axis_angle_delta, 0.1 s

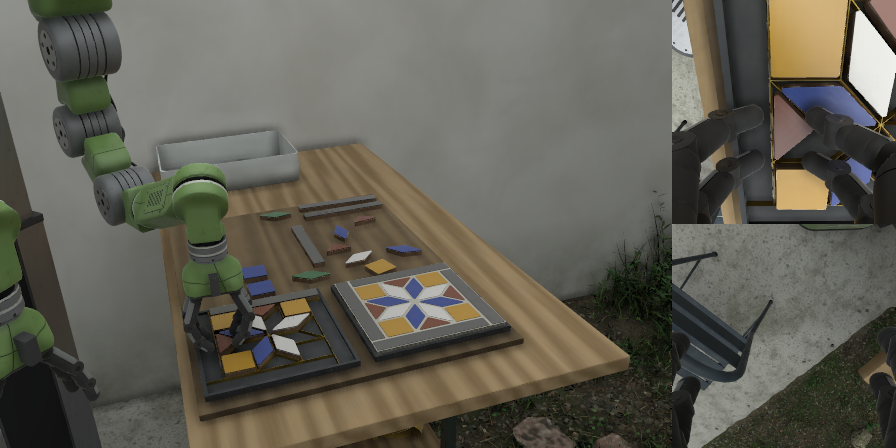R 446 -268 137, 0 0 -100, 0 100 0, 126, tips 18 -74 147, 18 74 147, -18 74 147, -18 -74 147. L 439 72 47, 0 0 -100, 70 71 0, 28, tips 19 22 147, 18 -22 147, -18 -22 147, -18 22 146. Base. Camera 1056 -575 630, -47 78 -41, 87 49 -5

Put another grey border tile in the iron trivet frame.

right position: 0.0 0.0 0.0
left position: 0.1 0.5 0.9; gripper: 2.9; thumb: 0.0 0.0 0.0; index: 0.0 0.0 0.0; middle: 0.0 0.0 0.0; ring: 0.0 0.0 0.0
base: 0.0 0.0 0.0
